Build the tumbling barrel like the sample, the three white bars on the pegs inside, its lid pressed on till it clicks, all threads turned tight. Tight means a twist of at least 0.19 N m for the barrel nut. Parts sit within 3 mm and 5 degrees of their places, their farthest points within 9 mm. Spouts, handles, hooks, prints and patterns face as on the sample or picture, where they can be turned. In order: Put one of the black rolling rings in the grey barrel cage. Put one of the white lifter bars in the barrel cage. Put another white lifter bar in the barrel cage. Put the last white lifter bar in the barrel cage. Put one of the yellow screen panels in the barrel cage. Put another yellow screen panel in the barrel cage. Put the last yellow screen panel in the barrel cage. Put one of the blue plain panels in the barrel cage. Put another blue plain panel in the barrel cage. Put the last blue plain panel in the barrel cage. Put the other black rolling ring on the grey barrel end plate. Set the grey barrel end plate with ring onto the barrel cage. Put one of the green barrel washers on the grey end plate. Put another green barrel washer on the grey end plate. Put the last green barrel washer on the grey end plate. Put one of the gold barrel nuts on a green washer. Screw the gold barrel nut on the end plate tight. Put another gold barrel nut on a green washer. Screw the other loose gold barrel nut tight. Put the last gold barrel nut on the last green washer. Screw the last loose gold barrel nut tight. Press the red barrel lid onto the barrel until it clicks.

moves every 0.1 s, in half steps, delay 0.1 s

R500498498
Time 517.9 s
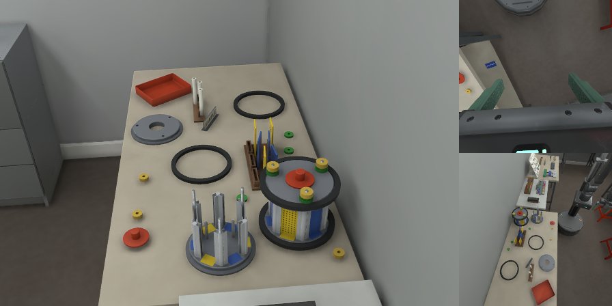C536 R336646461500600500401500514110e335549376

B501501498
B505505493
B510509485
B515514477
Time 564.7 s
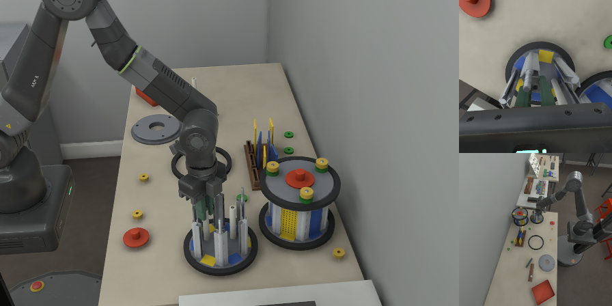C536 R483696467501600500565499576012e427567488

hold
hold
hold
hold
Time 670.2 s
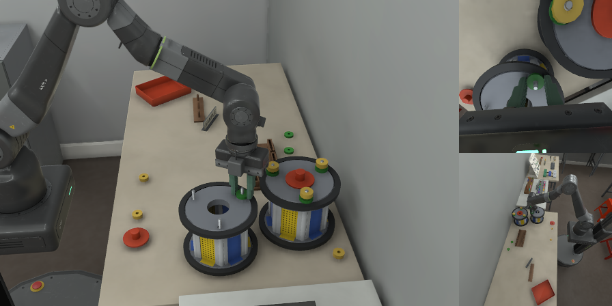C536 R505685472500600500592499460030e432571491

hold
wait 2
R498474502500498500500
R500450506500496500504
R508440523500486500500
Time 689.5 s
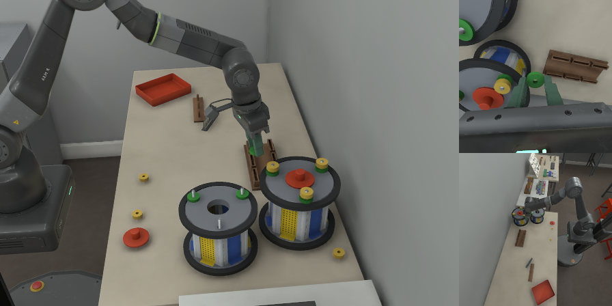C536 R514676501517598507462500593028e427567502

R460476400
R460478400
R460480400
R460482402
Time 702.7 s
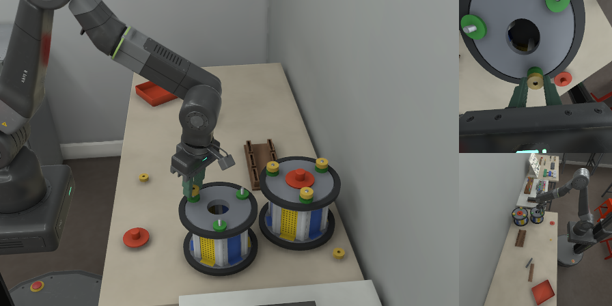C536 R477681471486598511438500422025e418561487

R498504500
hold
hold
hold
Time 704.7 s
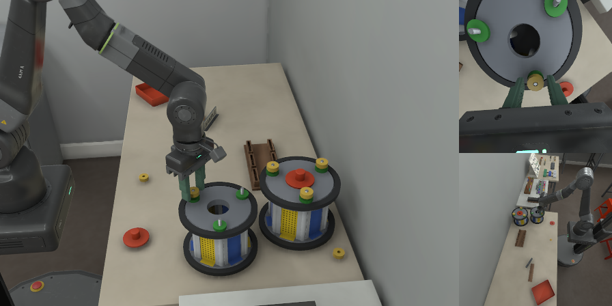C536 R477682470499600500438500422038e414559490

hold
hold
hold
R496498500
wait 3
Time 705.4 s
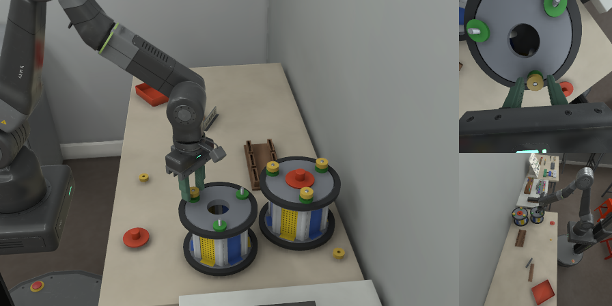C536 R477682470499600500438500422038e414559490

R498500502498500498462
hold
R498498500500500500500
hold
hold
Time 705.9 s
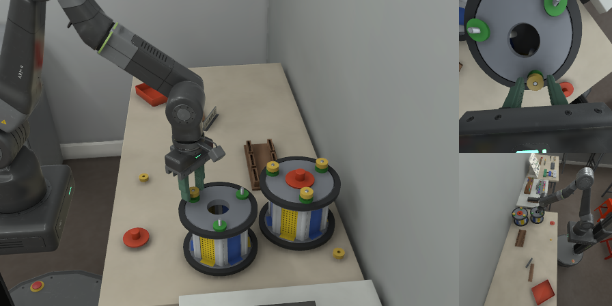C536 R477682471500600500438500422038e413558490

hold
hold
hold
hold
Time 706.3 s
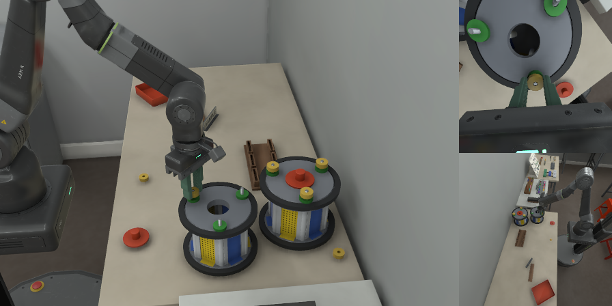C536 R477682470500600500438500422025e413558490

hold
hold
hold
hold
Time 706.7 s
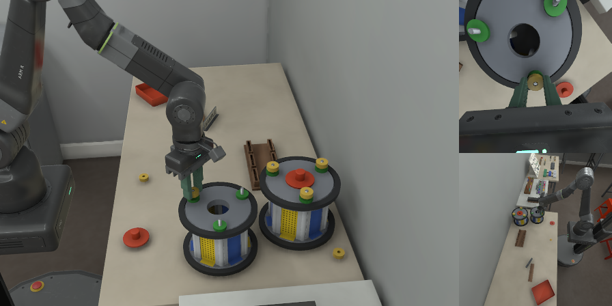C536 R477682470500600500438500422025e413558490

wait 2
R498498500500524500500
R498498500500554500500
R498498500500578500500
R498498500500592500500
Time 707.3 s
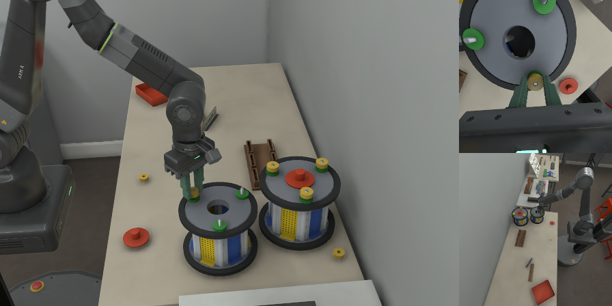C536 R477682470500600500424499435025e414559490

R498498500500600500500
R498498500500602500500
R498500500500600500500
R498500500500600500500
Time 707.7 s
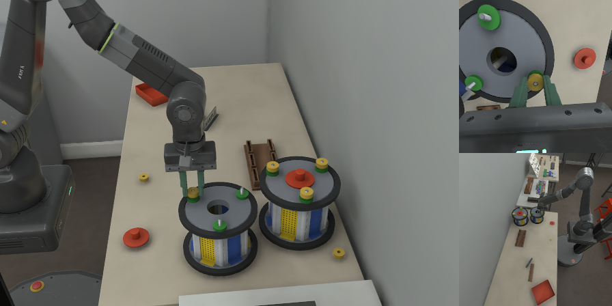C536 R477682470499600500400499503025e414559490

R498500500500602500500
R498500500500602500500
R498500500498602500500
R498500500498602500500
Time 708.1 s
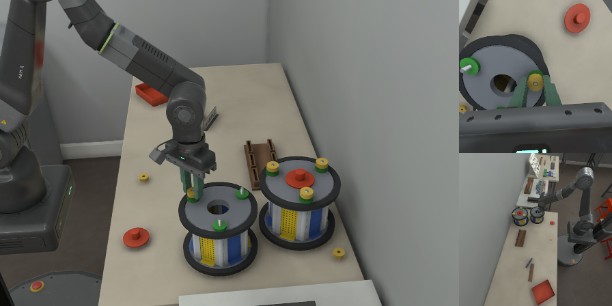C536 R477682470500600501430499571025e414559490

R498500500500600500500
R498500502500600500500
R498500502500602500500
R498500502500602500500
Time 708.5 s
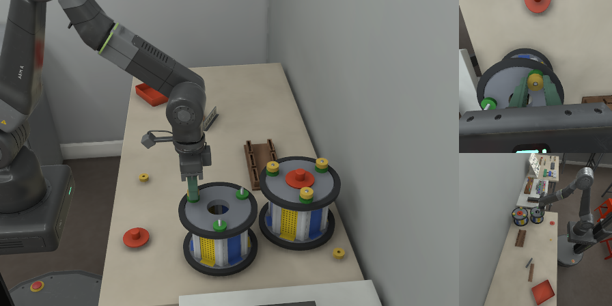C536 R477682470500600501499499600025e414559490

R498500502500602500500
R498500502500602500500
R498500502500602500500
R498500502500600500500
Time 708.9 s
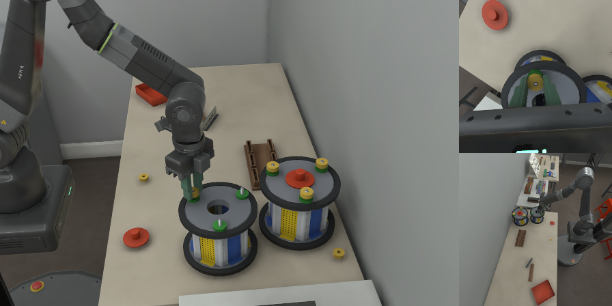C536 R477682470500600500569500573025e414558490

R498500502500600500500
R498500502500602500500
R498500502500602500500
R498500502500602500500
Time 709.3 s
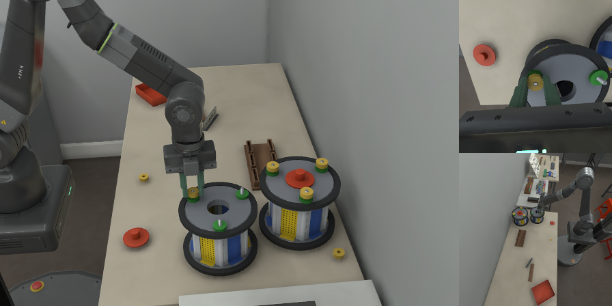C536 R477682470501600500600499505025e413558490

R498500502500602500500
R498500502500602500500
R498500502502600500500
R498500502502598500513
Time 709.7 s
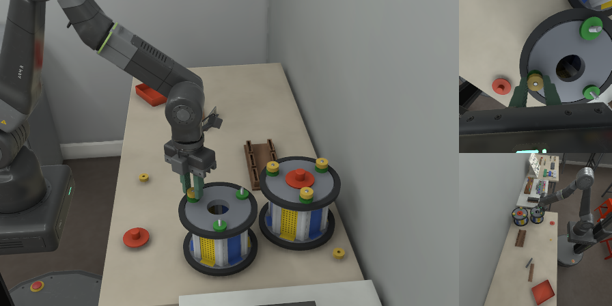C536 R477682470501600499581499441025e413558490

R498500502500584500500
R498500502500566500500
R498500502502538500500
hold
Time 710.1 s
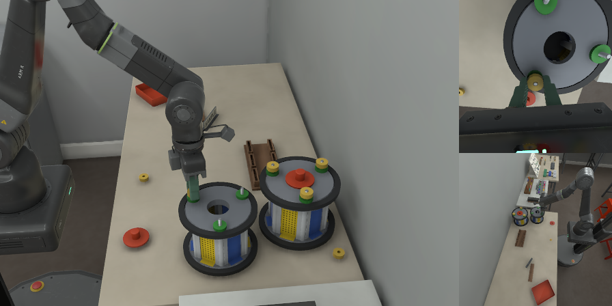C536 R477682470500600499522499402025e413558490

hold
hold
hold
R498498500500472500500
R498498500500442500500
